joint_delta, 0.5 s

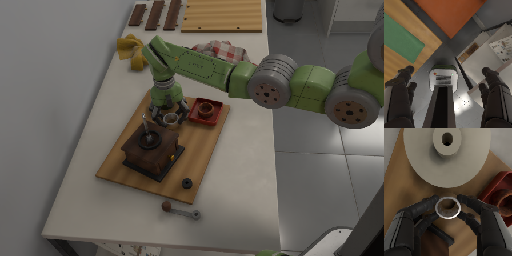R joints 64 14 57 23 141 116 -81, 307 -668 35, 0 0 -100, -93 37 0, 32, tips 19 -24 146, 18 24 146, -18 25 145, -18 -25 146. L joints -30 9 75 24 127 139 -113, 512 -57 146, 0 0 -100, 0 -100 0, 126, tips 18 74 147, 18 -74 147, -18 -74 147, -18 74 147. Torso joints 756. Base. Camera 644 -6 832, -35 -56 -76, -80 59 -7

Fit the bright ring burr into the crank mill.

R499496530496483531484485t500519493i500472488m500472489r500529488 L500499501501500500500500
